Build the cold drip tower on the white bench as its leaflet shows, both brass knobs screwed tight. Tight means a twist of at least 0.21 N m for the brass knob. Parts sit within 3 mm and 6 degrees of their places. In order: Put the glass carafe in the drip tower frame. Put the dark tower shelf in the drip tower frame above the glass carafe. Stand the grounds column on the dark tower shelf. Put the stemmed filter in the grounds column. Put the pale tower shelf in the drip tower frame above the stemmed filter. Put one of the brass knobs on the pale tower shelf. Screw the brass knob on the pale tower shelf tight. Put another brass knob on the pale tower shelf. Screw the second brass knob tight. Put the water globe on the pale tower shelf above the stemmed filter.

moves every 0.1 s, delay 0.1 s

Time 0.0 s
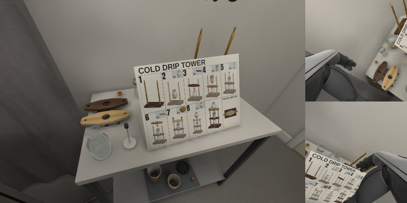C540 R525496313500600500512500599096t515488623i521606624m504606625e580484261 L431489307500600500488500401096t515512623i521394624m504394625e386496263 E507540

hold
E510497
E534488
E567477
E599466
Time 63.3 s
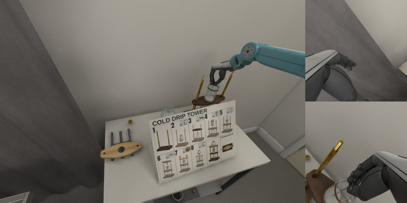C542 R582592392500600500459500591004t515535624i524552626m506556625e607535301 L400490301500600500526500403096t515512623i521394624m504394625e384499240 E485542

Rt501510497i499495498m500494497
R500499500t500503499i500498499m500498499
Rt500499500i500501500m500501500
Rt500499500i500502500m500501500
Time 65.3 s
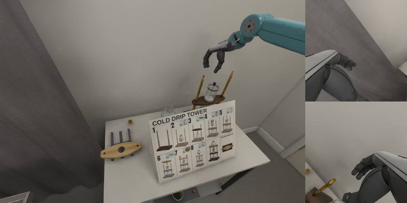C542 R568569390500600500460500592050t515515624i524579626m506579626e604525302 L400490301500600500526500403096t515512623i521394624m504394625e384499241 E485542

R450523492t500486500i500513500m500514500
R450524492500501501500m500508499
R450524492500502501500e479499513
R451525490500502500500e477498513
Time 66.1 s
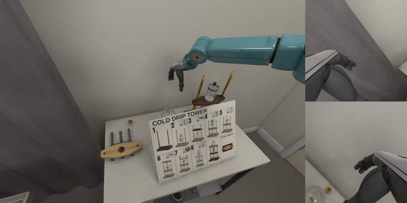C542 R526588382500600500465500594088t515495624i524598626m506598625e588525311 L400490301500600500526500403096t515512623i521394624m504394625e384499240 E485542

R455525479500502500500
R456524477500502500500e470507510
R457524475e468507509
R459525472500501500500e470508507
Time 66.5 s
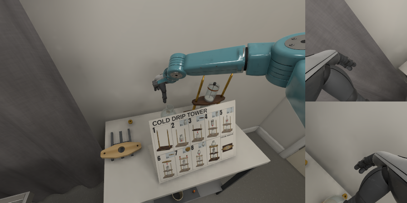C542 R507598373500600500468500595088t515495624i524598626m506598625e576528316 L400490301500600500526500403096t515512623i521394624m504394625e384499240 E485542

R460525471500502501500e469511506
R461525469500502501500
R462524467500502500500
R464524466
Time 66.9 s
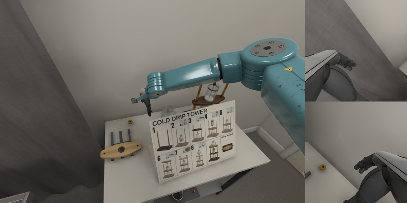C542 R490609361500600500470500595088t515495624i524598626m506598625e563532319 L400490301500600500526500403096t515512623i521394624m504394625e384499240 E485542

R465524465500501500500
R465524465500502500500e463516497
R464525465e461517494
R465527466500501500500e461521492
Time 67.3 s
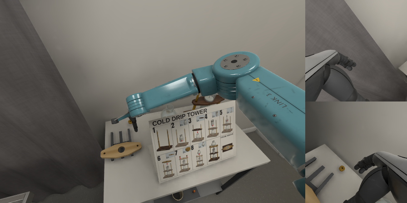C542 R475619346500600500472500596088t515495624i524598626m506598625e548540319 L400490301500600500526500403096t515512623i521394624m504394625e384499240 E485542

R468530468500501500500e463525489
R474535474501501500500e471535487
R481538482501501501500e481539487
R490536489e490536488
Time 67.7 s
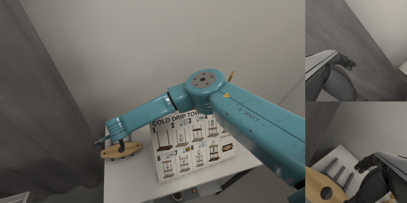C542 R461632333501600500474500597088t515495624i524598626m506598625e533551314 L400490301500600500526500403096t515512623i521394624m504394625e384499240 E485542

R496527495e497529491
R499516499500500500500e501519494
hold
R500501500
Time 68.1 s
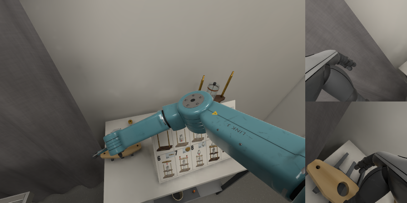C542 R459644330500600500475500597088t515495624i524598626m506598625e531563310 L400490301500600500526500403096t515512623i521394624m504394625e384499240 E485542

hold
hold
R500512501t500503500i500498500m500498500e501512496
R500523501t500505501i500499500m500497500e501523491
R500526500t500502500e501527488
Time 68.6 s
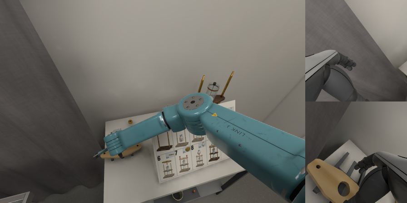C542 R459645331500600500475500597087t515496624i524598626m506598625e531565310 L400490301500600500526500403096t515512623i521394624m504394625e384499240 E485542

R500521500t500506500i500495500m500493501e501522489
R500513500t500510499i500490499m500488500e501513493
Rt500510500i500490500m500489500
Rt500504500i500497500m500495500
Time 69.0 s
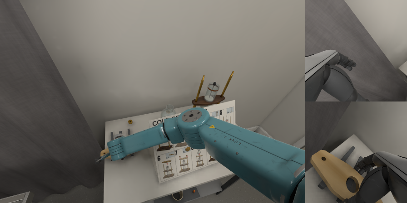C542 R459654330500600500475500597070t515504624i523589625m506589625e531574305 L400490301500600500526500403096t515512623i521394624m504394625e384499240 E485542

Rt500506500i500498500
Rt501518500i500493500m500493499
Rt502529498i499487500m500487498
Rt502531496i499485499m500485497
Rm500484497
Ri499485499
Rt501530496
Rt501529496
R500492500
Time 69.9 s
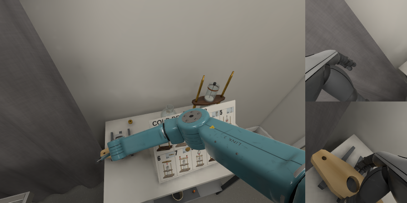C542 R459654331500600500475500597066t515506625i524588625m507588625e531574305 L400490301500600500526500403096t515512623i521394624m504394625e384499240 E485542

R500478500t501527497i499487500m499486498
R500462500
R500451499t501526497e509474515
R500446500e508469515
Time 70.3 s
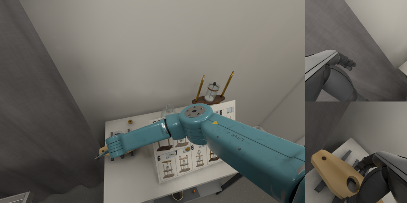C542 R459646331500600500475500597066t515506625i524588625m506588625e533570308 L400490301500600500526500403096t515512623i521394624m504394625e384499240 E485542

R500445500e506469513
R500445500e506470511
R501444500e505470509
R503444502e507470508
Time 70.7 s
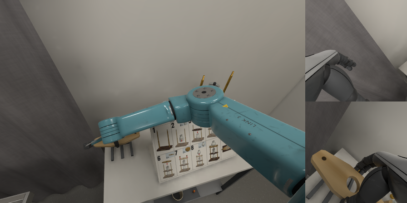C542 R459623330500600500475500597066t515506625i523588626m506588625e537558314 L400490301500600500526500403096t515512623i521394624m504394625e384499240 E485542

R507445504e511469508
R513448507e515472507
R520450510e522472507
R527455513e529475506
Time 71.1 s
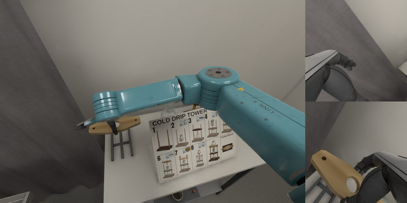C542 R462600332500600500475500597066t515506625i523588626m506588625e541545317 L400490301500600500526500403096t515512623i521394624m504394625e384499240 E485542

R534461517e535479505
R540469520e541484503
R544476521e543487500
R546482523
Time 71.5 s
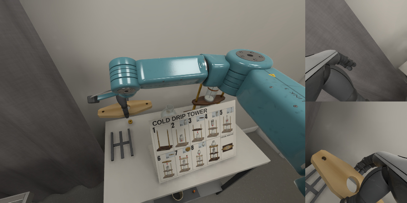C542 R475583339500600500475500597066t515506625i523588626m506588625e556536319 L400490301500600500526500403096t515512623i521394624m504394625e384499240 E485542

R548486524
R549489524
R549489524
R549490524e541496487
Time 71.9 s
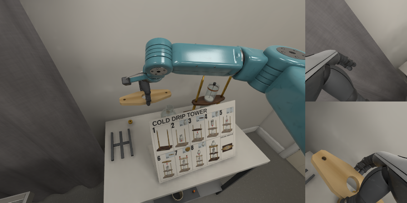C542 R495577349500600500475500597066t515506625i523588626m506588625e575534317 L400490301500600500526500403096t515512623i521394624m504394625e383499240 E485542

R549490524e539496485
R548489524e536498484
R548489524e531498484
R549490524
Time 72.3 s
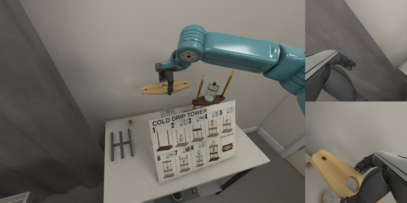C542 R516573359500600500475500597066t515506625i523588626m506588625e592533311 L400490301500600500526500403096t515512623i521394624m504394625e384499240 E485542

R549490524
R549490524
R548489524
R549489524
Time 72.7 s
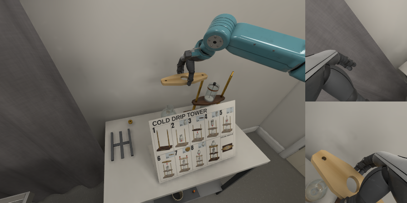C542 R539568370500600500475500597066t515506625i523588626m506588625e604534303 L400490301500600500526500403096t515512623i521394624m504394625e383499240 E485542

R549489524
R549490523
R548490523t500527497m500486498e505496496
R548491524e502495498
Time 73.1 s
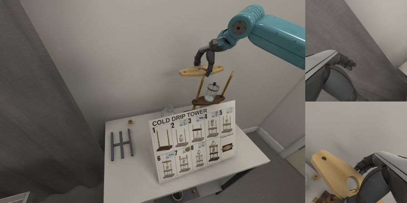C542 R557564379500600500475500597066t515506625i523588626m506588625e608534300 L400490301500600500526500403096t515512623i521394624m504394625e383499240 E485542

R549493524e499495501
R544503521
R535517517
R522526511
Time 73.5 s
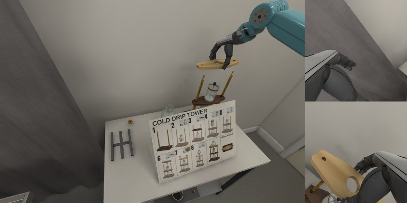C542 R577562389500600500475500597066t514506624i523588626m506588625e608532300 L400490301500600500526500403096t515512623i521394624m504394625e384499240 E485542

R511526506
R504518502
hold
hold
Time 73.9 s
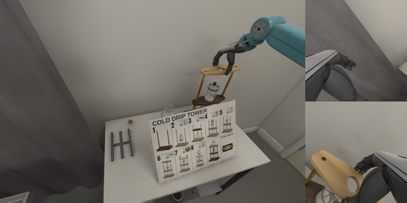C542 R583572392500600500475500597066t514506624i523588626m506588625e608536300 L400490301500600500526500403096t515512623i521394624m504394625e384499240 E485542

hold
R499501500
R499503499
R499504499
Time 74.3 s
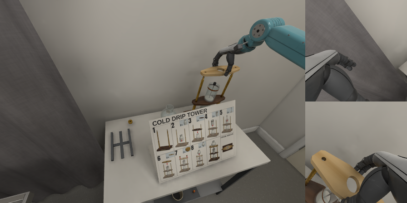C542 R583572392500600500475500597066t514506624i523588626m506588625e608536300 L400490301500600500526500403096t515512623i521394624m504394625e384499240 E485542

R499505499
R500505500
R500505500
R500505500
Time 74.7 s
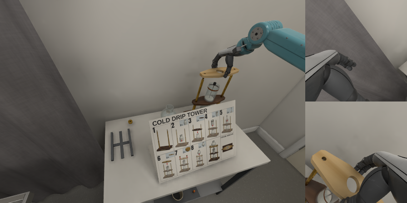C542 R583575392500600500475500597066t514507624i523588626m506588625e608537300 L400490301500600500526500403096t515512623i521394624m504394625e384499240 E485542

R500505500
R500505500
R500505500
R500505500
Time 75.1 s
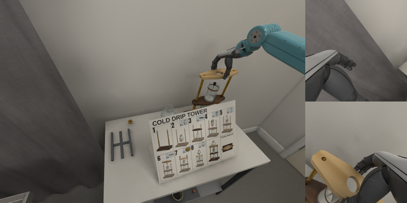C542 R583577392500600500475500597066t514507624i523588626m506588625e609538300 L400490301500600500526500403096t515512623i521394624m504394625e384499240 E485542

R500505500
R500505500t502527497
R500505500
R500505500
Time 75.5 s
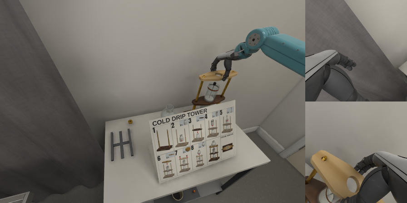C542 R583579392500600500475500597066t514507625i523588626m506588625e609539300 L400490301500600500526500403096t515512623i521394624m504394625e384499240 E485542

R500505499
R500504499
hold
R500502500
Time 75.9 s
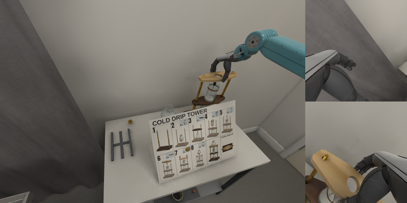C542 R583580392500600500475500597066t515507625i523588626m506588625e609539299 L400490301500600500526500403096t515512623i521394624m504394625e384499240 E485542

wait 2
Rt501513499i500493500m500493499
Rt499500500i500499500m500499500
R500501500t500499500i500501500m500501500
Rt500499500i500502500m500502500
Rt500499500i500502500m500502500
Rt500498500i500503500m500503500
Rt500491500i500508500m500507500
Rt501493500i500507500
Ri500504500
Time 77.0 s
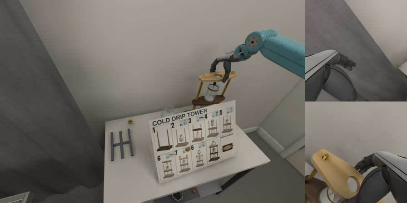C542 R583581391500600500475500597077t514501624i524593626m506593625e609539299 L400490301500600500526500403096t515512623i521394624m504394625e384499240 E485542

hold
Li501500500
Li502500500m501500500
Lm502500500
Li502500500
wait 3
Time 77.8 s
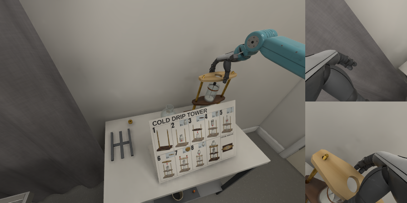C542 R583581392500600500475500597086t515496624i524597626m506597625e609539299 L400490301500600500526500403096t515512623i524395624m506394625e384499240 E485542

hold
R500487500 Lt500496501i500508501m500505500
R500474500 Lt500490501i500513501m500511500
R499465500 Lt500489501i500514500m500512500
R499464500 Lt500487500i500511500m500512500
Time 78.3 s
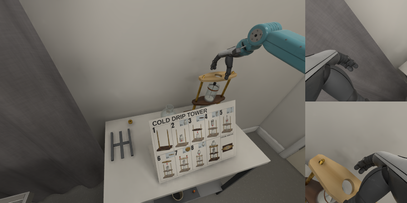C542 R583574392500600500475500597086t515496624i524597626m506597625e609538300 L400490301500600500526500403087t515505624i524405626m506401625e384499240 E485542

R500469500 Lt500488500i500512500m500512500
R500478500 Lt500488500i500513500m500512500
R500489500 Lt500487500i500512500m500512500
R500496500 Lt500489500i500505500m500512500
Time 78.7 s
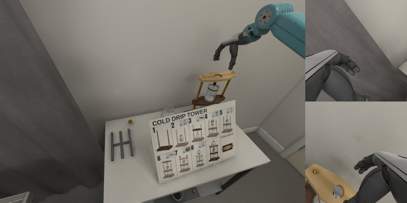C542 R583562392500600500475500597086t515496624i524597626m506597625e607533301 L400490301500600500526500403058t515491624i524420625m506416625e384499240 E485542

Lt500491500i500505500m500505500
Lt500497500m500505500
Lt500497500
Lt500499500
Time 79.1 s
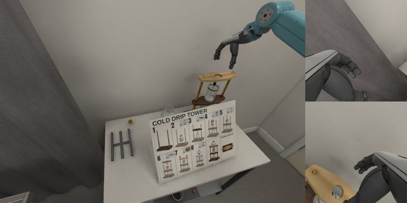C542 R583562392500600500475500597086t515496624i524597626m506597625e606533301 L400490301500600500526500403041t515482624i524426625m506425625e384499240 E485542

B500497498
Lt500496500i500502500m500502500 B501487492
Lt500499500i500499500m501500500 B502473483
Li500499500 B504460475
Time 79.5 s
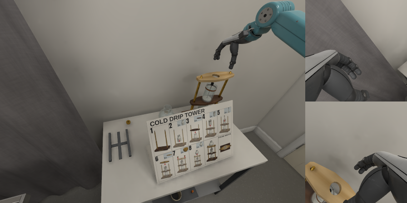C542 R583561392501600500475500597086t515496624i524597626m506597625e606533302 L400490301501600500526500403037t515479624i524428625m506427625e383499240 E485542

Li500499500 B505450469
B505444465
B505441462
B504441462
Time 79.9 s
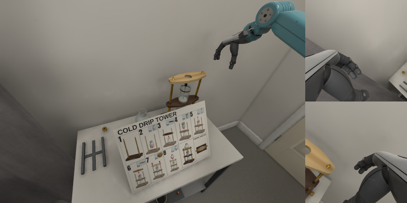C542 R583562391500600500475500597086t515496624i524597626m506597625e602533302 L400490301500600500526500403038t515480624i524427625m507426625e380499237 E485542

R501500500 B504445465
B504452470
B504462477
B503475484
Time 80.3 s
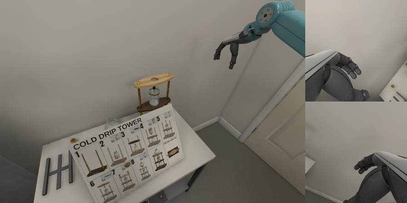C542 R583562392500600500475500597086t515496624i524597626m506597625e603533301 L400490301500600500526500403038t515480624i524427625m507426625e381499238 E485542

B501489492
B502494495
B505486490
B510471481
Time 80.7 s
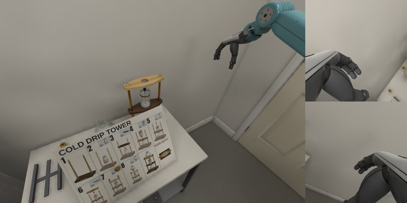C542 R583561392501600500475500597086t515496624i524597626m506597625e608533302 L400490301501600500526500403038t515480624i524427625m507426625e385499241 E485542

B514458472
B518449466
B519444463
B519442462
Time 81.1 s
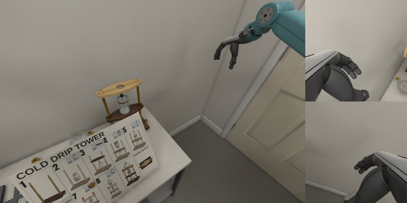C542 R583562392500600500475500597086t515496624i524597626m506597625e602533301 L400490301500600500526500403038t515480624i524427625m507426625e381499237 E485542

B518444463
B517450466
B514458471
B511469478
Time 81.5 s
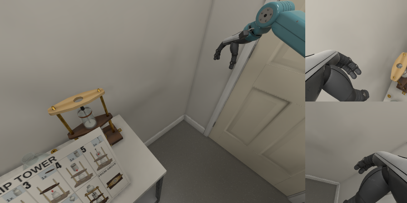C542 R583562392500600500475500597086t515496624i524597626m506597625e603533301 L400490301500600499526500403038t515480624i524427625m507426625e381499237 E485542

B507481487
hold
hold
hold
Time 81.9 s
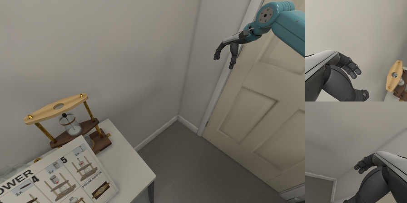C542 R583562392500600500475500597086t515496624i524597626m506597625e606533301 L400490301500600500526500403038t515480624i524427625m507426625e383499240 E485542

hold
hold
hold
hold
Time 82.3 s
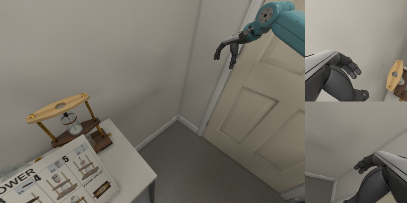C542 R583562392500600500475500597086t515496624i524597626m506597625e606533301 L400490301500600500526500403038t515480624i524427625m507426625e383499240 E485542

hold
E511501
E536501
E570500
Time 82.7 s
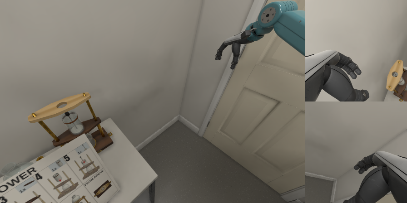C542 R591562387500600500479500598086t515496624i524597626m506597625e610533296 L404490306500600500521500402038t515480624i524427625m507426625e384499246 E488542

E601500
E621500
E625500
E614500
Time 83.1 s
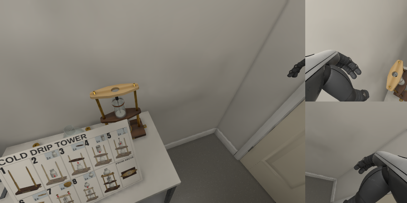C542 R646562338500600500520500598086t515496624i524597626m506597625e627533247 L442490337500600500481500402038t515480624i524427625m507426625e400499290 E511542

E587500
E552500
hold
hold
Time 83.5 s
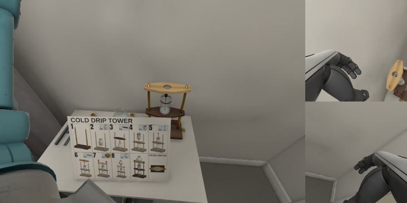C542 R675562280500600500553500585086t515496624i524597626m506597625e626533201 L484490351500600500447500415038t515480624i524427625m507426625e429499321 E532542

hold
hold
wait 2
L498514506500495500500e489505500
L495529512499489499500e479510499
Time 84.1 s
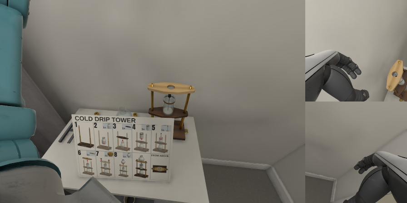C542 R676562277500600500555500584086t515496624i524597626m506597625e625533199 L486490351500600500446500416038t515480624i524427625m507426625e430499322 E533542

L492542517499484499500e472514498
L492548520498482499500e474518499
L492551521498481498500e479521502
L491552521498481498500e483522503
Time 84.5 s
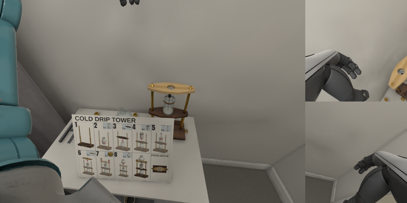C542 R676562277500600500555500584086t515496624i524597626m506597625e625533199 L484506357501600499464499407038t515480624i524427625m507426625e421504322 E533542

L491552522499481499500
L491551521499481499500
L492551521499481499500
L492551521498481499500
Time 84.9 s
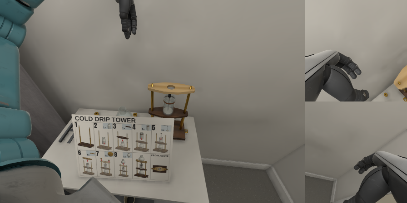C542 R676562277500600500555500584086t515496624i524597626m506597625e625533199 L480528366504600497492497400038t515480624i524427625m507426625e415514324 E533542

L492551521498481499500
L491551521499481499500
L491552521499481499500e501513504
L491551521499481498500
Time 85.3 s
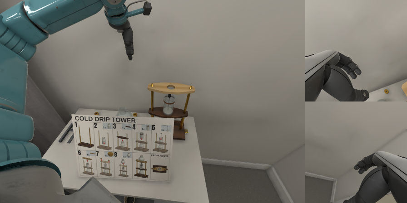C542 R676562277500600500555500584086t515496624i524597626m506597625e625533199 L476549375506600496519495402038t515480624i524427625m507426625e413522326 E533542

L492551520499481498500
L492552520499482499500
L493553518499483500500
L494553516500485499500
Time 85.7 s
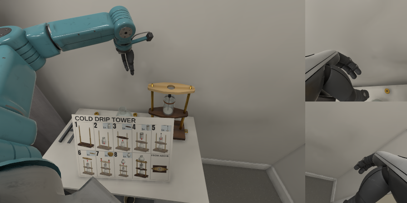C542 R676562277500600500555500584086t515496624i524597626m506597625e625533199 L473574385510599496548492413038t515480624i524427625m507426625e417530329 E533542

L494554514500487499500
L494554513500489499500
L496555511500491499500
L497555508500492500500e513518505
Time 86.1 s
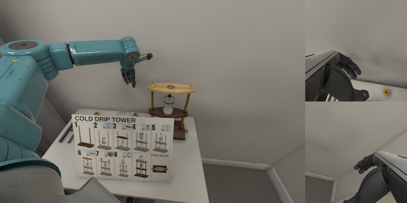C542 R676562277500600500555500584086t515496624i524597626m506597625e625533199 L470597391512599497563490423038t515480624i524427625m507426625e421538331 E533542

L498555506500494500500e515518505
L498555504500496500500e513520503
L498556502500497500500e515523503
L499555501e516524502
